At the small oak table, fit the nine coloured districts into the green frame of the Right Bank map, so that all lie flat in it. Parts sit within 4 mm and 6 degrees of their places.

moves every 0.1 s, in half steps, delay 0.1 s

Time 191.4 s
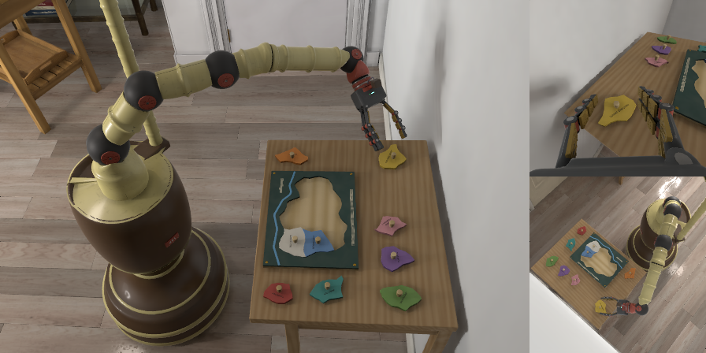C550 R574792526541556428413500450082e447731544

hold
hold
hold
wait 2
R500504496500500500460
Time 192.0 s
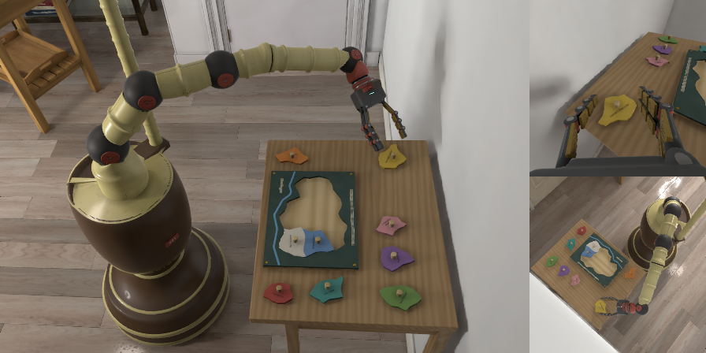C550 R574792526542556429414500450082e447731543

R505512493500500500460
R507522489500500500460
R509528489
R505528491
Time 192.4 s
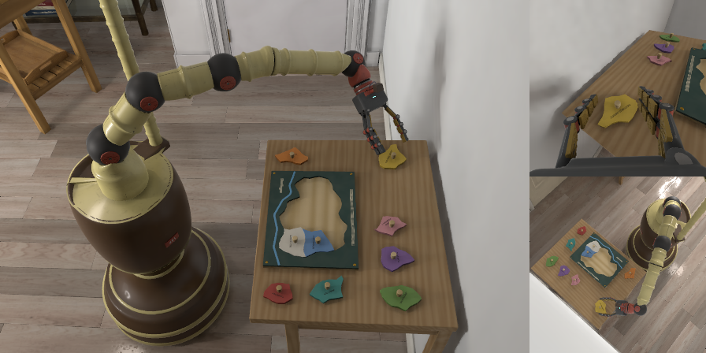C550 R576797524541557429414499450080e449735543

R503522494500500498460
R498512498500500498460
R496506500500500500463
R496500500
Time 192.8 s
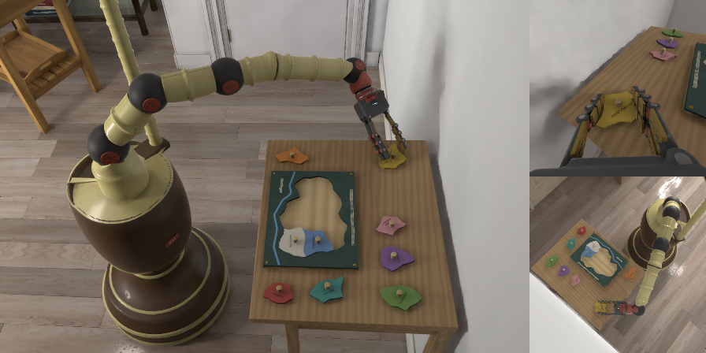C550 R577802524541557429414500450043e450737543

Re504526500
hold
R496496500500500498470
hold
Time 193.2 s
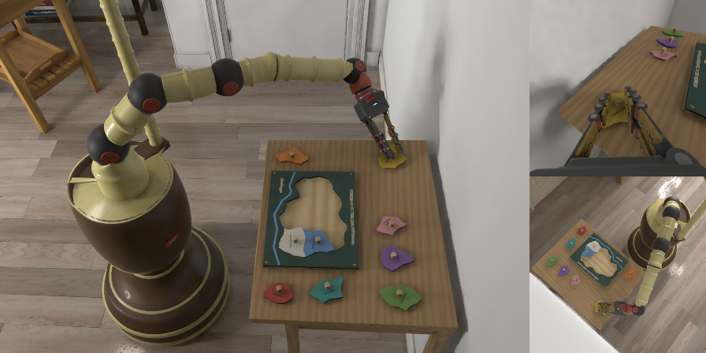C550 R577802524542556429414500450022e450738543

hold
hold
hold
hold
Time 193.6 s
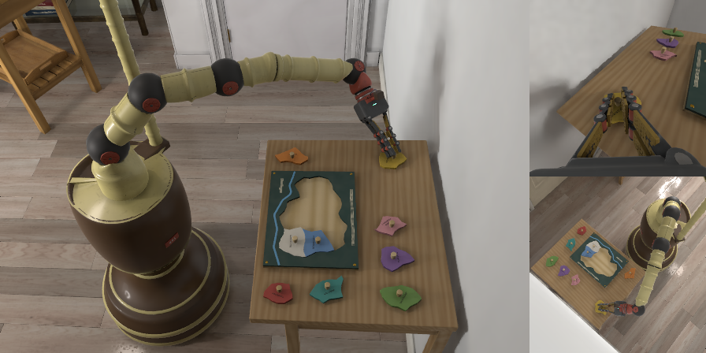C550 R577802524542556429414500450013e450738543

hold
hold
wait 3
R496486500
R496474500
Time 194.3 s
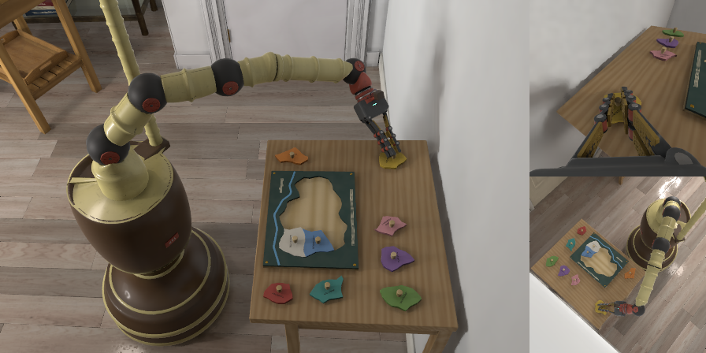C550 R577802524542556429414500450013e450737543

R496456500
R496446500
R496448500
R496460500
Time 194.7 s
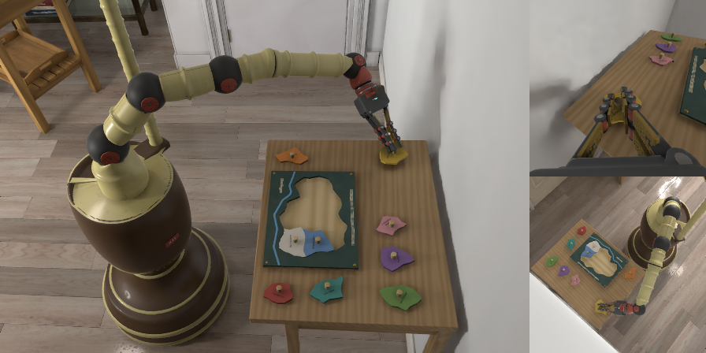C550 R577792524542556429414500450013e449733542

R498476498
R498488500500500500500
hold
Re506522501
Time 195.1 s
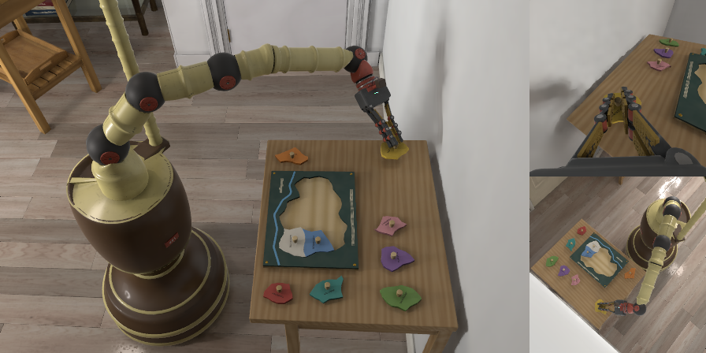C550 R577790524542557429414500450013e449732542

hold
hold
R496494498
hold
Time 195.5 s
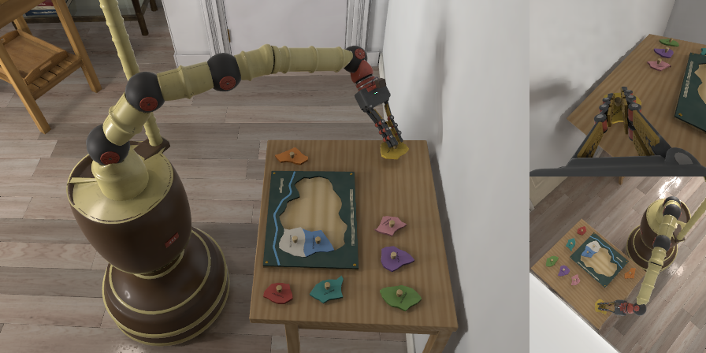C550 R577790523542557429414500450013e449733542

hold
R494494497
hold
hold
hold
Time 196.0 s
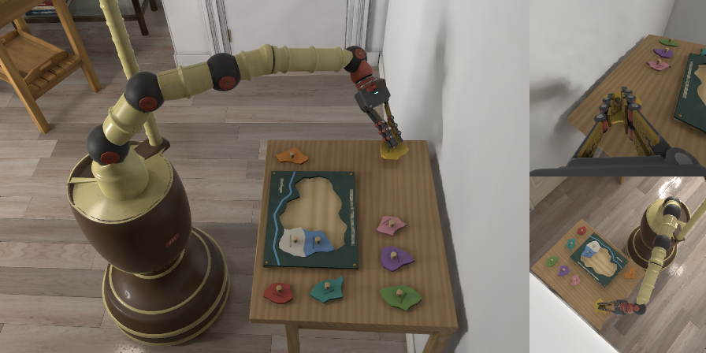C550 R577790523542556429414500450013e448732542

hold
R489496495500498500500
R476494485
R457492473500494500500
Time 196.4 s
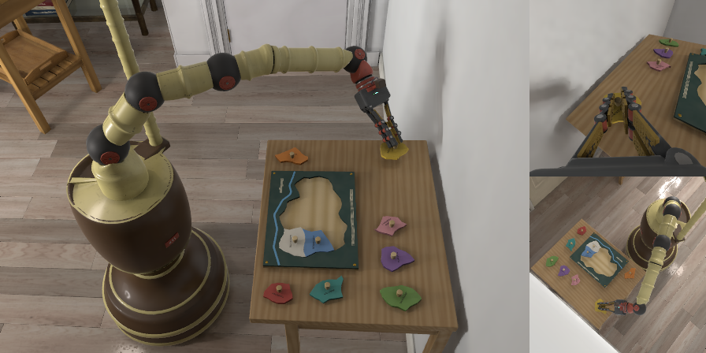C550 R576790523542556429414500449013e446730541

R440490460500492500500
R424492448500490500500
R413494441502490500500
R405496438502490502500
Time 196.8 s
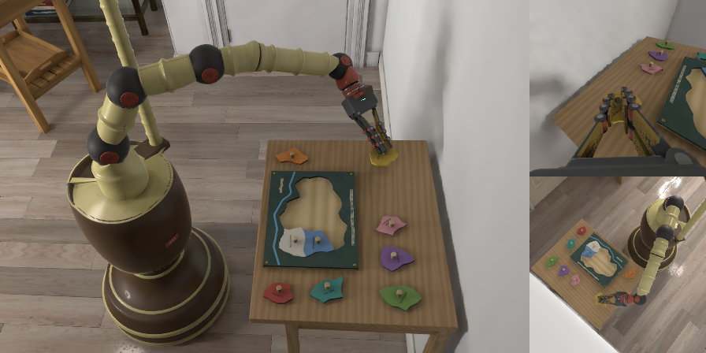C550 R563789514547556432418501443013e432715534

R403494436500490502500
R403494436500488502500
R403494434500488502500
R403494434500490502500
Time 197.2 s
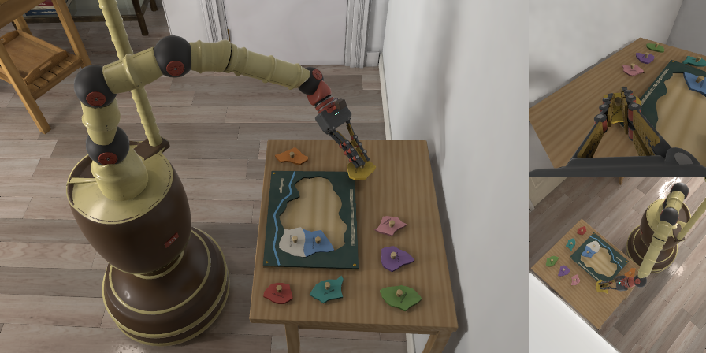C550 R544789501553556437423501436013e412702525

R403494434500490502500
R403494436500490502500
R403494434500488500500e413466467
R403494434500488500500
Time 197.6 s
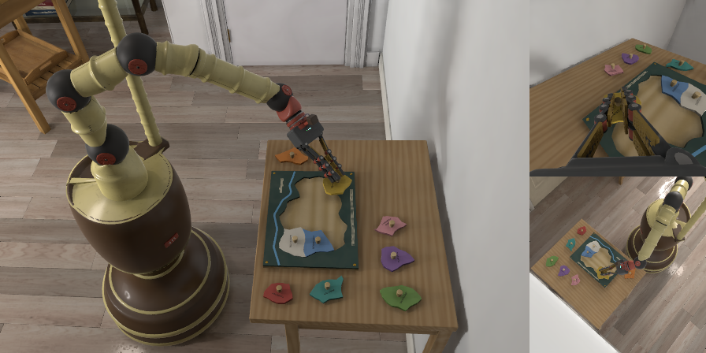C550 R522789486559556442430500429013e393694517

R405496434500488502500
R405504436500490502500
R411510439500490500500
R429520453500492500500
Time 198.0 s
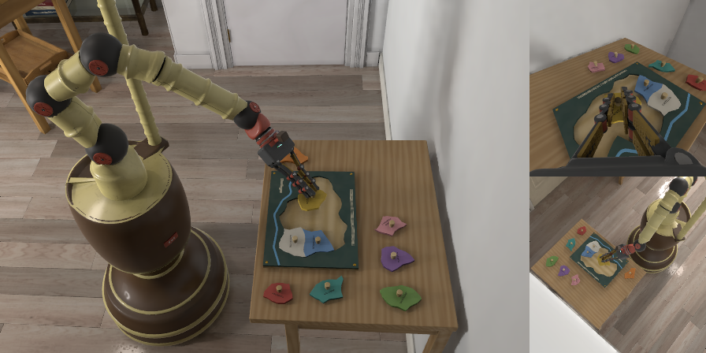C550 R503790473564556448437500423013e373692513

R453528470
R478526485500500502500
R493516495
hold
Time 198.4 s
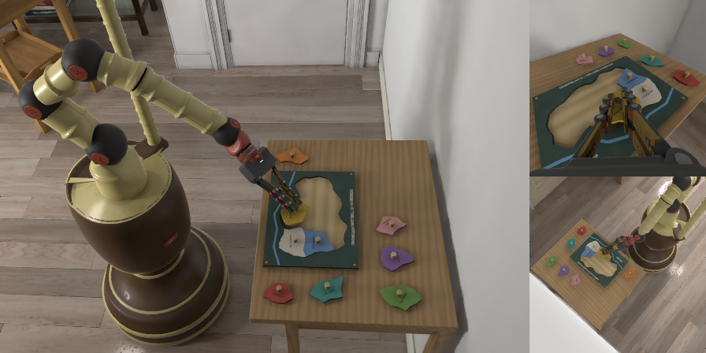C550 R497795469565556449438500422013e369694513

R496498500
hold
hold
hold
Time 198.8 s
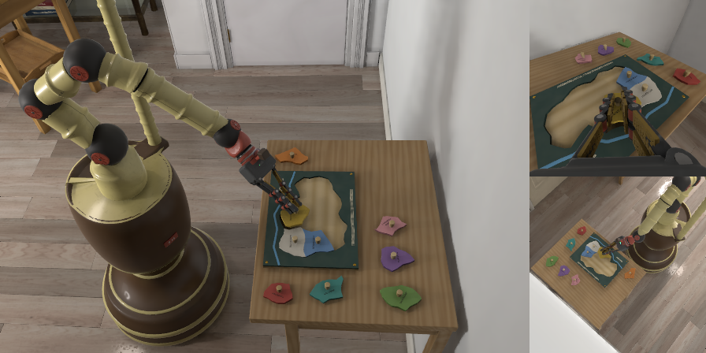C550 R497795469565557449438500422013e369694513

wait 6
R498498502
hold
hold
hold
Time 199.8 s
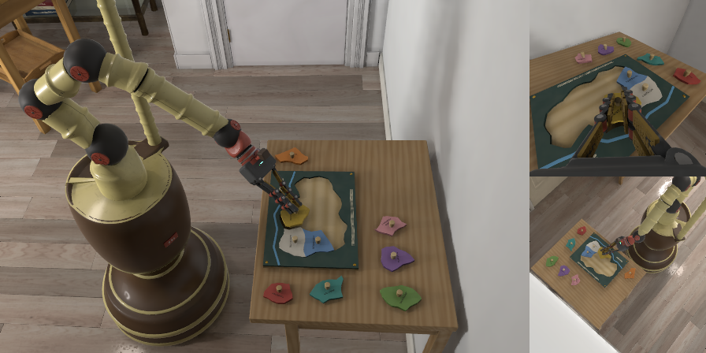C550 R497796469565557449438500422013e369694513

R496504503502500498500
R493510505
R494510503
R496504500
R498504500
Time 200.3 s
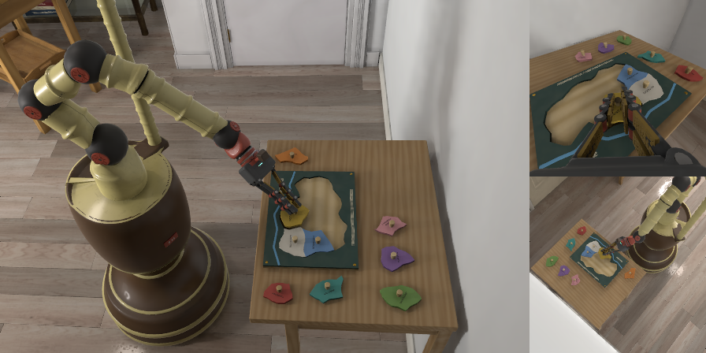C550 R497798470565557449438501422013e369696513

R498506500
R498504500
R496502500
R492498499500498500500
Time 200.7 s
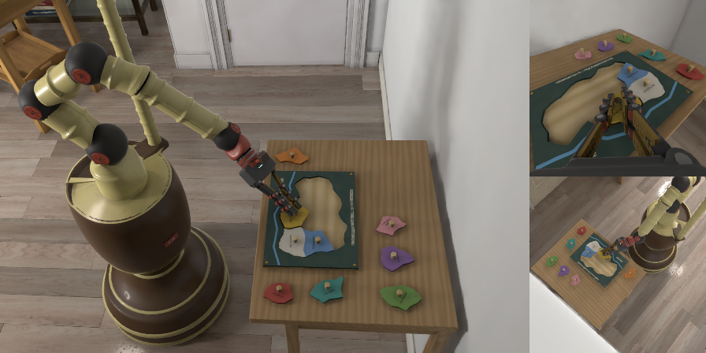C550 R497799469565557449438501422013e370696513

R490498499500496500500
R492500499
R494502499
hold
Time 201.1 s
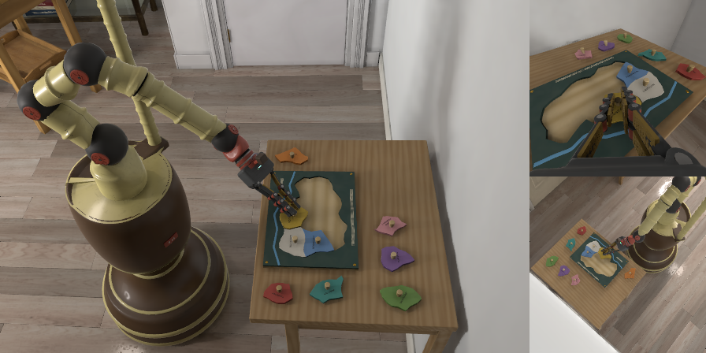C550 R496800469566556450439501420013e368697513

hold
R496498501502500500515
hold
hold
hold
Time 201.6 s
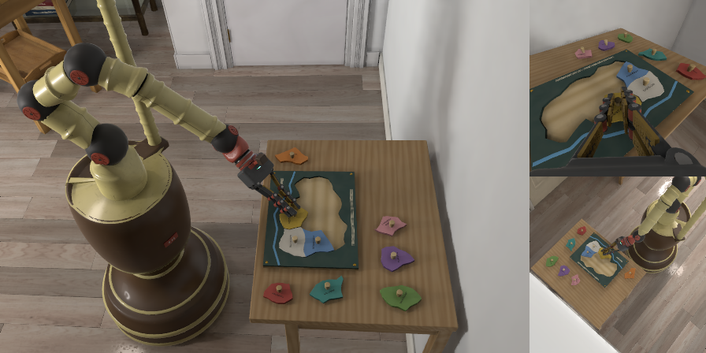C550 R496800469566557451440501420013e368697513

hold
hold
hold
hold
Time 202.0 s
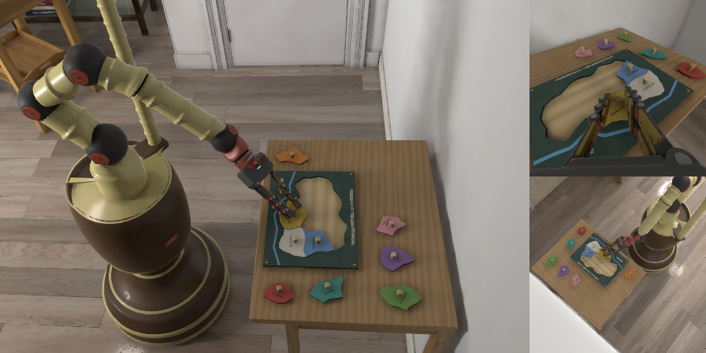C550 R496800469566557451439501420028e368697513

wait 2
R498488500
R498476500
R497456508
R497446522500502500540
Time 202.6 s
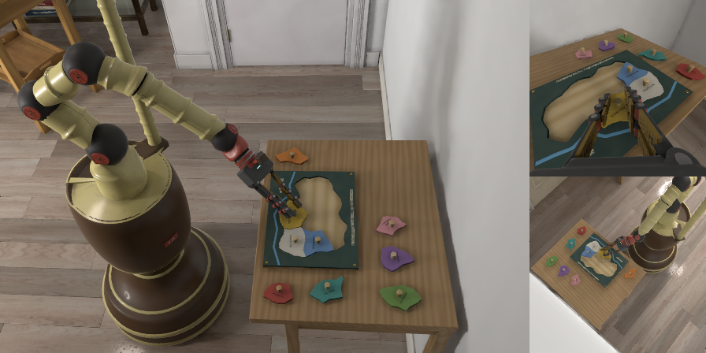C550 R496798470566557451439501420028e367694513

R495452554500508502540
R496468584500512502540
R497484604501512504540
R497492608502512502540
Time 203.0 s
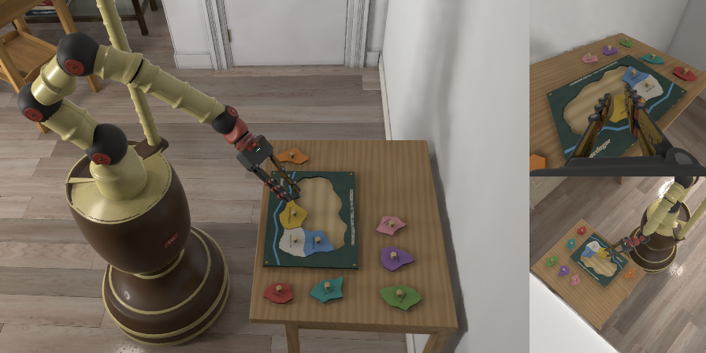C550 R495789482563557447435501424029e368688515

R494498610502512502540
R494498610502514502540
R496498610502512502536e542508533
R496500610502512502500
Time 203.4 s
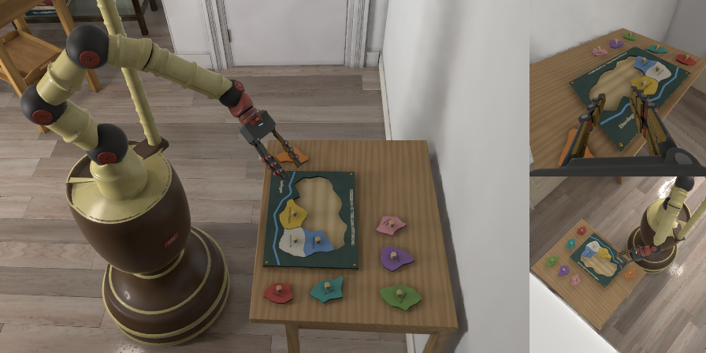C550 R495789507556559442428500431064e375688520

R495502608502512502500
R496502600502512502500
R494510578502510502500
R495512554
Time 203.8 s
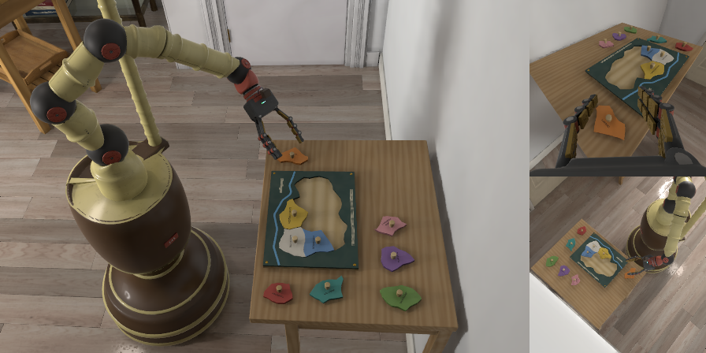C550 R494791527550560438422500437083e384690529

R497510528502502500500
R497506510
R498504502
hold
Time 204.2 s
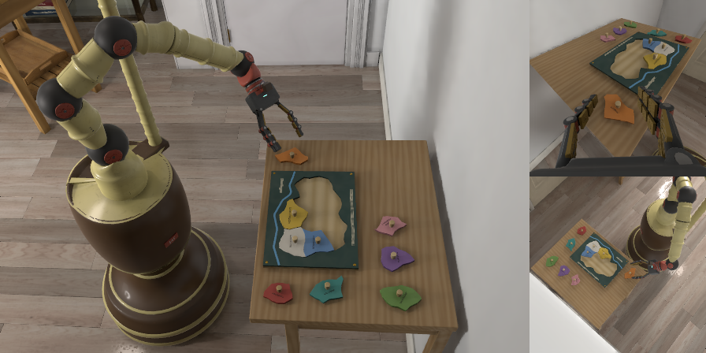C550 R494793531549561438422500438083e386691531

hold
hold
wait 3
R498502498500500500460
R503510494500500500460
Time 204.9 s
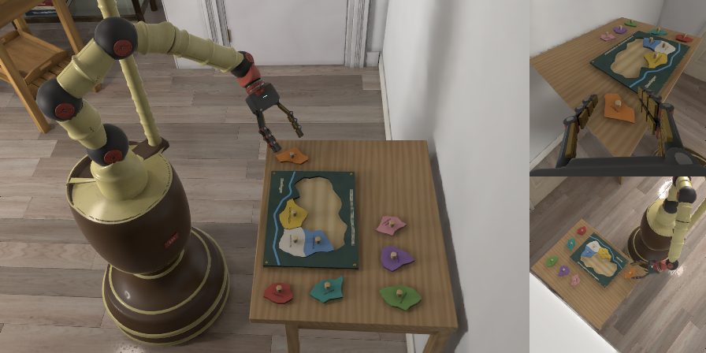C550 R494793531549561438422500438083e386691531

R505522491500500500460
R507528489
R503528492500500500460
R500522496500500500460
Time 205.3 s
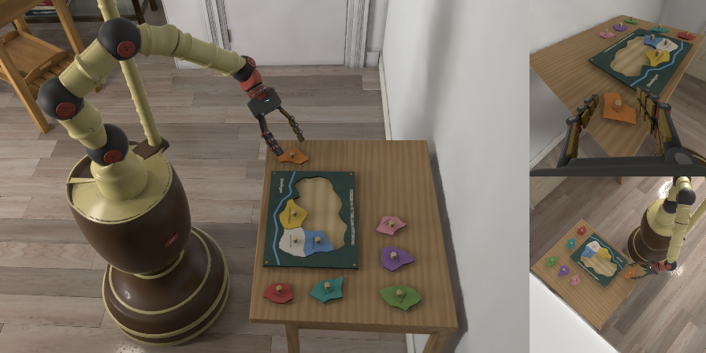C550 R496798529549561438422500438070e389694532

R498514498500500498462
R498508498
hold
hold
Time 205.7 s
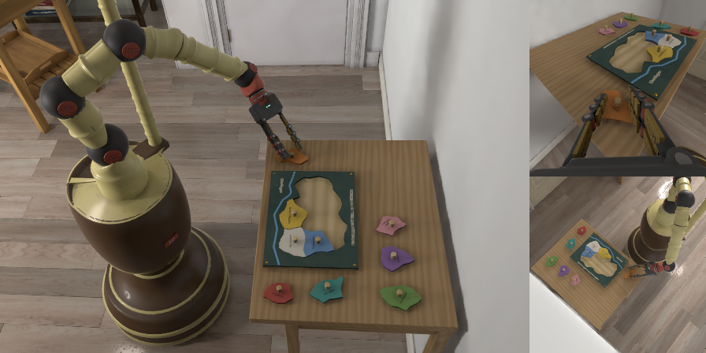C550 R496802529549561438422500438035e390695532

R498496502500500500470
hold
hold
hold
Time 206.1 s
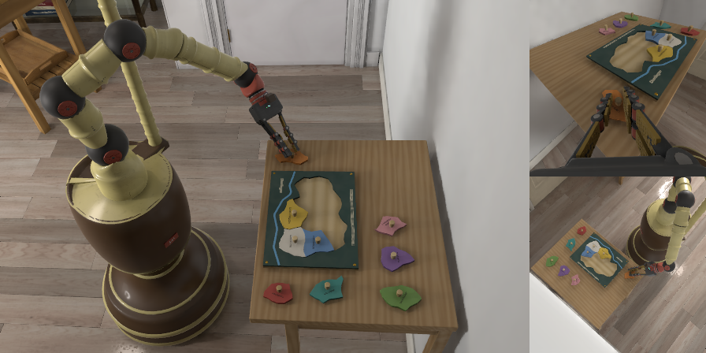C550 R496802529549561438421500438014e390695532

R496496498
hold
hold
hold
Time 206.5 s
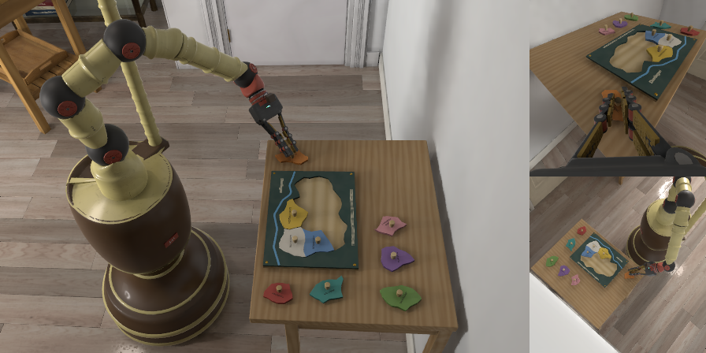C550 R496802529549561438422500438013e390695532

hold
hold
R498488500
R498476500
R498460502
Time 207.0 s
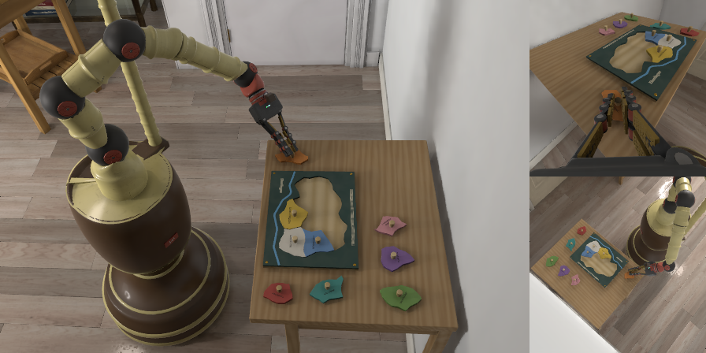C550 R496800529549561438422500438013e389694532

R498448502
R498450500
R496462500
R496480498
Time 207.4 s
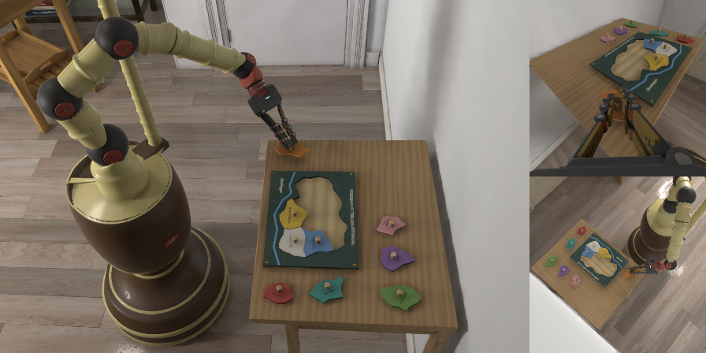C550 R496791529549561438422500438013e386691530

R498490500
hold
R498496500500500500500
hold
R499496494500496500500
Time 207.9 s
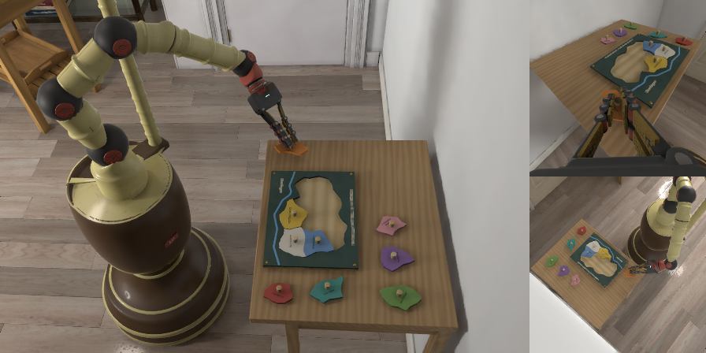C550 R496790529549561438421500438013e386690530

R504496486500492500500
R510496471500484500500
R515496460502476500500
R519496446502468500500
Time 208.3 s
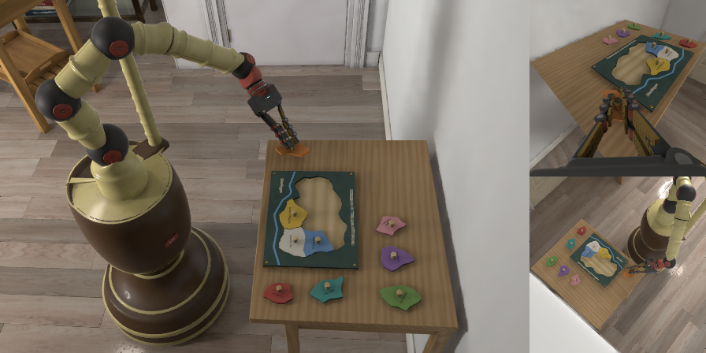C550 R499790524555561443428500430013e382689526

R522494436500464500500
R522494432500462500500
R524494432500460498500
R524494432502460498500
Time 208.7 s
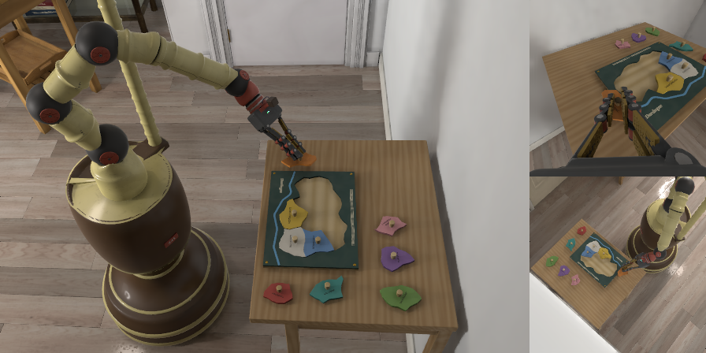C550 R503790512566562457446500416013e374687518

R524496432500460500500
R524496432500460500500
R524496432500460500500
R522494432500460500500
